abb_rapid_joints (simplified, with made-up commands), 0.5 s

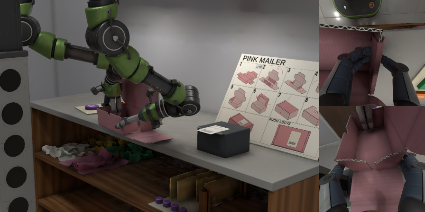R joints 13 2 56 43 -115 -27, 350 -91 34, 11 85 -51, 98 -18 -8, 123, tips 0 -71 145, 12 69 146, -12 70 146. L joints -37 -2 79 -38 -98 -61, 375 91 20, 1 5 -100, 17 98 5, 5, tips 0 13 145, 12 -9 146, -12 -8 146. Torso joints 827. Base. Camera -735 -1424 476, 65 73 -21, 75 -67 0
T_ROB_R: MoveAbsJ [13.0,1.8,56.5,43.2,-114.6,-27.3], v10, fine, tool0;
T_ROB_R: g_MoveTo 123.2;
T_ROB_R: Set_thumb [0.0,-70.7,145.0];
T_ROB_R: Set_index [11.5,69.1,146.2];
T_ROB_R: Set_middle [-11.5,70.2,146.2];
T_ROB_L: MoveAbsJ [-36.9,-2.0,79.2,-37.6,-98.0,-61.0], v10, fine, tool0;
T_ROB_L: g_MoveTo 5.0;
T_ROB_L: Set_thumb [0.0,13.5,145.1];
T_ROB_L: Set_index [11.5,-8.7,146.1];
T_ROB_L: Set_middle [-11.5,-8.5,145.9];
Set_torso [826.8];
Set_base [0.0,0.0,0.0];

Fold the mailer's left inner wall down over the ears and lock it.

T_ROB_R: MoveAbsJ [13.1,1.9,56.2,44.0,-114.7,-26.5], v10, fine, tool0;
T_ROB_R: g_MoveTo 107.5;
T_ROB_R: Set_thumb [0.0,-59.2,148.4];
T_ROB_R: Set_index [11.5,59.1,148.2];
T_ROB_R: Set_middle [-11.5,60.8,148.3];
T_ROB_L: MoveAbsJ [-36.9,-2.0,79.1,-37.6,-97.9,-60.9], v10, fine, tool0;
T_ROB_L: g_MoveTo 0.0;
T_ROB_L: Set_thumb [0.0,12.6,145.2];
T_ROB_L: Set_index [11.5,-7.5,146.0];
T_ROB_L: Set_middle [-11.5,-7.4,145.9];
